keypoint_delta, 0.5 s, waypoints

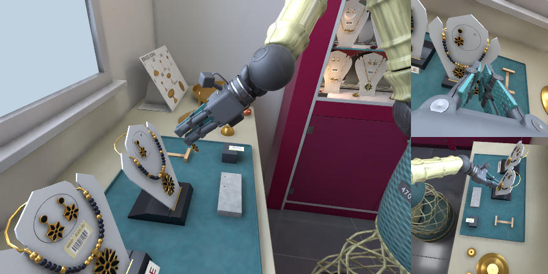R -33 259 467, -71 70 10, 13 -1 99, 9. Base. Camera 457, 2 50 87, 100 -4 0

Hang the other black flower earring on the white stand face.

R457496476459442509458442500 B500500500
